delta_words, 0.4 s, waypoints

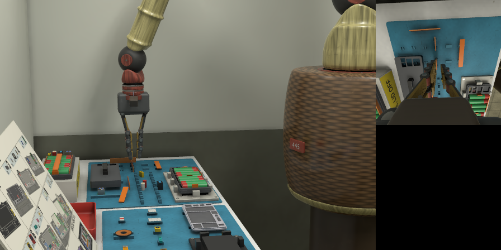R -159 388 1629, 1 100 0, 99 -1 16, 12. Base. Camera 1270, 0 18 98, 100 0 0

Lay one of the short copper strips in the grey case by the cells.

R left 6 down 11 away 4 tipleft 1 B500500500
